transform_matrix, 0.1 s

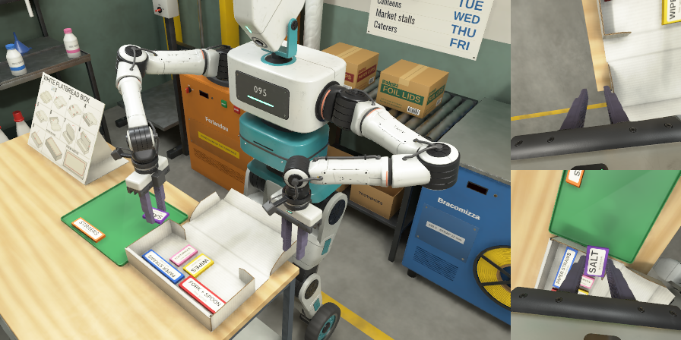R 492 -102 930, -1 -1 -100, -96 -29 1, 43. L 333 281 921, 0 0 -100, -2 -100 0, 35. Base. Camera 988 764 1784, -59 -55 -59, -68 74 -2
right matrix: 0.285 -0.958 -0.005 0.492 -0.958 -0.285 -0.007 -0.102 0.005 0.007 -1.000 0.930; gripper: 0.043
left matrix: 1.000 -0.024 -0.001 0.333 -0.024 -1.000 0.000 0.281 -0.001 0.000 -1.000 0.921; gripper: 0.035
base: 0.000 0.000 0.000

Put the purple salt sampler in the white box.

right matrix: 0.071 -0.997 0.003 0.495 -0.997 -0.071 0.002 -0.060 -0.002 -0.003 -1.000 0.921; gripper: 0.035
left matrix: 1.000 -0.024 -0.001 0.332 -0.024 -1.000 -0.001 0.281 -0.001 0.001 -1.000 0.922
